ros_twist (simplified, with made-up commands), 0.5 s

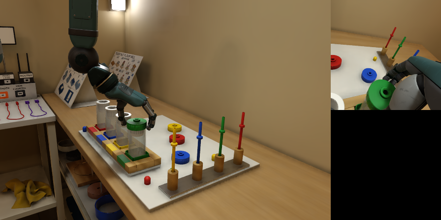R 465 -150 152, 22 19 -96, 71 -70 2, 65, tips 15 7 124, 21 87 125, 4 87 125. Base. Camera 137 -797 418, 53 80 -30, 84 -55 2

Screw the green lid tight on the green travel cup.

twist: {linear: {x: -0.002, y: 0.006, z: -0.002}, angular: {x: -1.20, y: 0.38, z: 1.60}}
gripper: {position: 0.065}
thumb: {thumb_x: 0.000, thumb_y: 0.000, thumb_z: 0.000}
index: {index_x: 0.000, index_y: -0.002, index_z: 0.000}
middle: {middle_x: 0.000, middle_y: 0.000, middle_z: 0.000}
cmd_vel: {linear: {x: 0.000, y: 0.000}, angular: {z: 0.000}}
